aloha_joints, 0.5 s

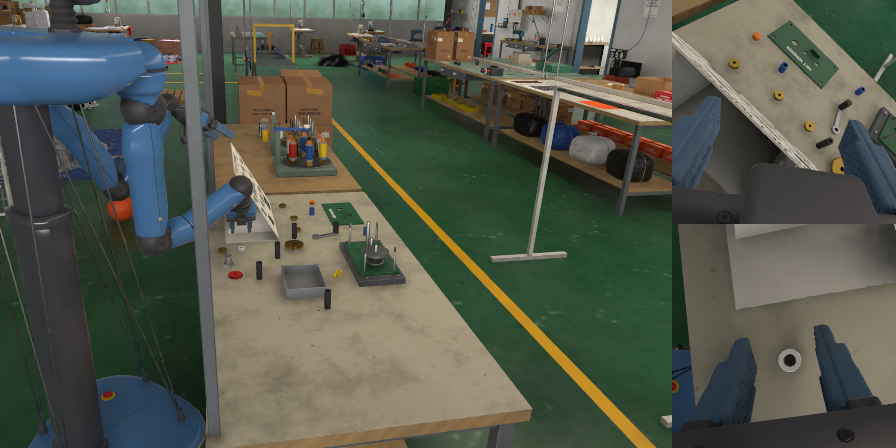R joints 9 -7 119 26 -91 131, 463 -177 882, 38 39 -84, 71 -70 0, 46. L joints -23 21 129 0 -93 17, 580 5 1159, 77 -33 -54, -22 -94 25, 94. Torso joints 686. Base. Camera -861 -1417 1621, 78 50 -37, 55 -83 3
[-0.399, 0.364, 2.250, -0.001, -1.616, 0.304, 1.00, 0.160, -0.122, 2.073, 0.460, -1.586, 2.284, 0.49, 0.686, 0.000, 0.000, 0.000]

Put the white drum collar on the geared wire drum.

[-0.400, 0.364, 2.251, -0.002, -1.617, 0.304, 1.00, 0.160, -0.167, 1.940, 0.464, -1.415, 2.215, 0.42, 0.686, 0.000, 0.000, 0.000]
